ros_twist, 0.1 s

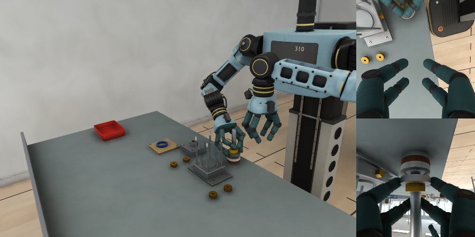R 409 4 60, 21 76 -62, -96 26 0, 42, tips 18 -29 131, 19 29 131, -19 9 127, -19 -8 126. L 414 121 157, 0 0 -100, -96 27 0, 23, tips 18 20 131, 19 -19 131, -19 -19 131, -19 19 131. Base. Camera 1025 622 530, -49 -79 -37, -83 55 -6

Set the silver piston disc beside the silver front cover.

right_twist: {linear: {x: 0.000, y: 0.000, z: 0.020}, angular: {x: 0.00, y: 0.00, z: 0.00}}
right_gripper: {position: 0.028}
right_thumb: {thumb_x: 0.000, thumb_y: -0.060, thumb_z: 0.001}
right_index: {index_x: 0.000, index_y: 0.110, index_z: 0.020}
right_middle: {middle_x: 0.000, middle_y: 0.000, middle_z: 0.000}
right_ring: {ring_x: 0.000, ring_y: 0.017, ring_z: -0.002}
left_twist: {linear: {x: 0.000, y: 0.000, z: 0.000}, angular: {x: 0.00, y: 0.00, z: 0.00}}
left_gripper: {position: 0.023}
left_thumb: {thumb_x: 0.000, thumb_y: 0.000, thumb_z: 0.000}
left_index: {index_x: 0.000, index_y: 0.000, index_z: 0.000}
left_middle: {middle_x: 0.000, middle_y: 0.000, middle_z: 0.000}
left_ring: {ring_x: 0.000, ring_y: 0.000, ring_z: 0.000}
cmd_vel: {linear: {x: 0.000, y: 0.000}, angular: {z: 0.00}}
